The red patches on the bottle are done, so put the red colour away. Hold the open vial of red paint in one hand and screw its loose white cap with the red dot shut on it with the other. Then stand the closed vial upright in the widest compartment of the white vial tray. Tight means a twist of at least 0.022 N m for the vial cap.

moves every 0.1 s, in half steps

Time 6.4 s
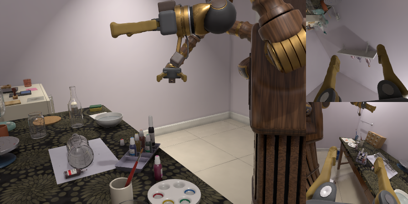C514 R516547536492507401400495507100e576487589 L481495404402507517483500401100e563442445

R505498497 L504500500500500500460
L498506501501498494460
L488520507502496487460
L473542517506492475460
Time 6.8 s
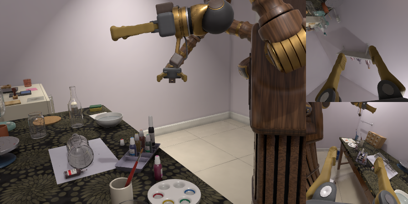C514 R516547536492507401400495507100e576487589 L479498405402511515485502401053e563442446

R503498501 L458568528509488461471
L447584535512484450500
L443594537511480446500e474528537
L442594540510480444500e473518510
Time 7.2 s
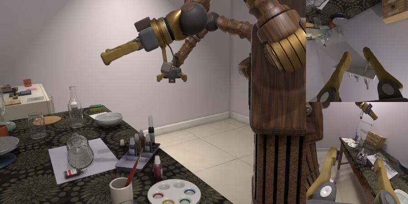C514 R516547536492507401400495507100e576487589 L469513411408538508496511401034e561446454

L444594539512480443500e464514487
L445594541512482443500e451516469
L447592540511482446500e435524460
L450588538511482449500e423536463
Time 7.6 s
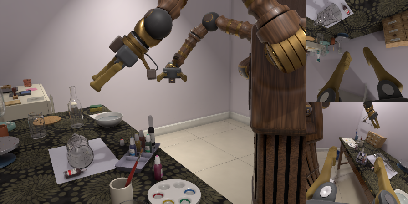C514 R516547536492507401400495508100e576487589 L459530419425567503512517402034e557447450

L450578533511482453500e410560494
L452578532509482454500e399590527
L451586535510482452500
L452598537511482446500
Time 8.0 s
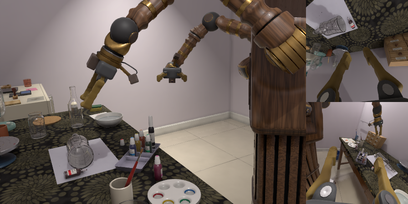C514 R516547536492507401400495508100e576487589 L450542425444583501525518405034e544457451

L451604539511482446500
L456610536511482449500
L467614530509484457500
L480610521507488470500
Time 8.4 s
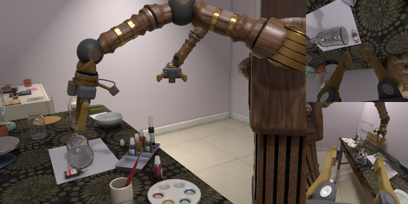C514 R516547536492507401400495508100e576487589 L441564432475597503541513410034e527481454

L491592512504492483500
L500566504
L503534501
hold
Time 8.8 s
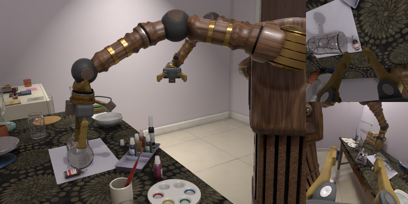C514 R516547536492507401400495507100e576487589 L440575433480598503544512411034e522492452

L504500500
hold
hold
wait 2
L506494499
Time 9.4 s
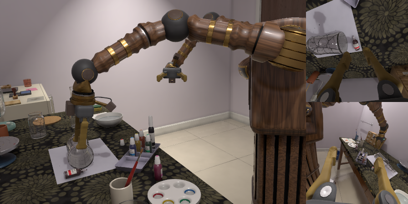C514 R516547536492507401400495507100e576487589 L440575433480598503544512411034e522492452

hold
hold
hold
L506502499
L501526506
